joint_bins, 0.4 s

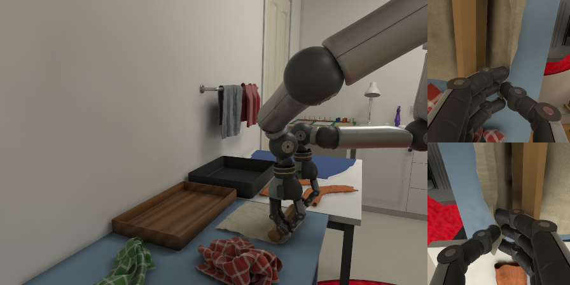R joints 1 0 -20 94 17 -99 6, 430 -126 56, -9 1 -100, 99 -5 -9, 0, tips 0 -6 143, 23 3 145, 0 10 147, -23 4 145. L joints 59 19 -94 79 -72 -22 144, 443 79 57, -9 0 -100, -99 6 9, 0, tips 0 10 145, 23 2 145, 0 -6 148, -23 4 144. Torso joints 901. Camera 283 869 448, 43 -88 -19, -90 -44 0

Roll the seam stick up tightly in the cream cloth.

145 122 135 110 125 115 124 0 128 128 128 128 128 128 128 128 128 128 128 128 134 116 131 99 118 148 115 1 128 128 128 128 128 128 128 128 128 128 128 128 128
